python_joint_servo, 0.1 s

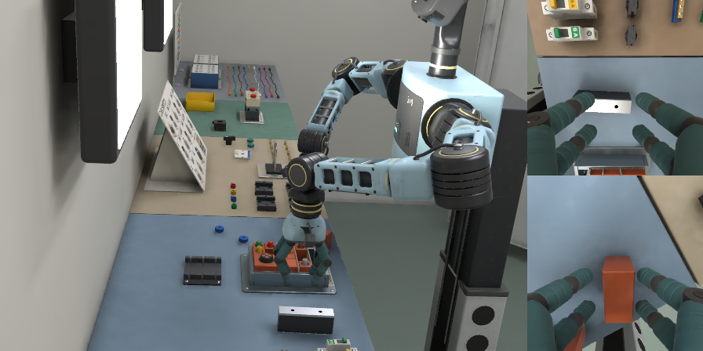R joints 65 75 -105 132 -123 67 10, 294 -256 929, 0 0 -100, -57 -82 0, 41, tips 19 -29 131, 19 29 131, -19 29 131, -19 -29 131. L joints 108 76 -121 125 -95 76 48, 380 295 1050, 0 1 -100, 100 -1 0, 38, tips 19 27 131, 19 -27 132, -19 -27 131, -19 26 131. Torso joints 845. Base. Camera 567 1490 1722, -8 -93 -36, -100 6 6
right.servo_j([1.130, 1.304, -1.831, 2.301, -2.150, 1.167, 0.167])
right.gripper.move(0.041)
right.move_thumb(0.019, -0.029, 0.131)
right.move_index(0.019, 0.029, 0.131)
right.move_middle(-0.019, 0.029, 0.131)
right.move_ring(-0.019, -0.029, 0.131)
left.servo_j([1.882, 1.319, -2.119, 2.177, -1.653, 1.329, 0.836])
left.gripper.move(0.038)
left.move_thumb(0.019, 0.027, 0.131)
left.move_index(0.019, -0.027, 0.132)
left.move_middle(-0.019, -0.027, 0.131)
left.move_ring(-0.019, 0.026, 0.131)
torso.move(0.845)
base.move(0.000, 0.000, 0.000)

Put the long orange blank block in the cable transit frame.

right.servo_j([1.117, 1.301, -1.838, 2.294, -2.172, 1.152, 0.169])
right.gripper.move(0.019)
right.move_thumb(0.019, -0.018, 0.131)
right.move_index(0.019, 0.017, 0.131)
right.move_middle(-0.019, 0.019, 0.131)
right.move_ring(-0.019, -0.017, 0.131)
